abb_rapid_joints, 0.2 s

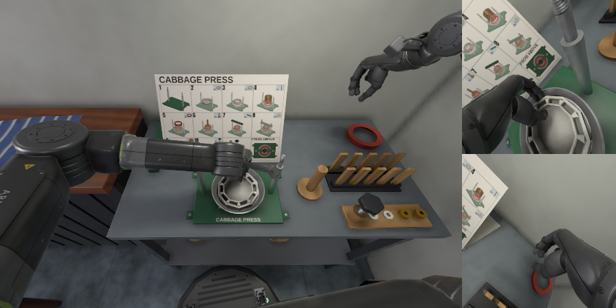R joints 104 78 -89 95 84 -67 15, 498 -455 257, 0 0 -100, 100 5 0, 15, tips 14 32 124, 23 62 126, 7 61 125, -10 40 66, -21 40 59. L joints 83 8 -102 102 42 -68 80, 415 -108 47, -3 1 -100, -89 45 3, 24, tips 15 -27 125, 23 -67 125, 6 -67 124, -10 -42 56, -22 -42 51. Torso joints 289. Base. Head -9 49. Camera 89 -15 574, 61 -10 -78, -16 -99 0
T_ROB_R: MoveAbsJ [104.1,78.4,-88.7,95.0,84.4,-66.5,15.0], vmax, fine, tool0;
T_ROB_R: g_MoveTo 14.6;
T_ROB_R: Set_thumb [14.5,32.1,124.2];
T_ROB_R: Set_index [23.4,62.2,125.9];
T_ROB_R: Set_middle [6.8,61.2,124.7];
T_ROB_R: Set_ring [-10.0,40.1,66.0];
T_ROB_R: Set_little [-21.2,39.5,59.1];
T_ROB_L: MoveAbsJ [82.7,8.2,-102.4,101.8,41.8,-68.3,79.7], vmax, fine, tool0;
T_ROB_L: g_MoveTo 24.4;
T_ROB_L: Set_thumb [15.2,-27.1,124.5];
T_ROB_L: Set_index [23.4,-66.6,125.5];
T_ROB_L: Set_middle [6.3,-66.5,124.3];
T_ROB_L: Set_ring [-10.0,-42.2,56.5];
T_ROB_L: Set_little [-21.9,-41.7,51.3];
Set_torso [289.4];
Set_base [0.0,0.0,0.0];
Set_head [-9.1,49.0];

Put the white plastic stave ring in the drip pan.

T_ROB_R: Set_thumb [14.5,31.7,123.5];
T_ROB_R: Set_index [23.4,62.3,125.9];
T_ROB_R: Set_middle [6.8,61.6,124.5];
T_ROB_R: Set_ring [-10.1,40.4,66.1];
T_ROB_R: Set_little [-20.8,39.5,59.1];
T_ROB_L: MoveAbsJ [83.7,8.3,-101.8,102.3,43.2,-68.9,79.4], vmax, fine, tool0;
T_ROB_L: g_MoveTo 31.4;
T_ROB_L: Set_thumb [15.3,-25.5,124.5];
T_ROB_L: Set_index [23.4,-68.8,125.4];
T_ROB_L: Set_middle [6.4,-73.5,126.1];
T_ROB_L: Set_ring [-10.0,-40.5,61.6];
T_ROB_L: Set_little [-21.4,-40.7,55.2];
Set_base [-0.1,0.2,0.0];
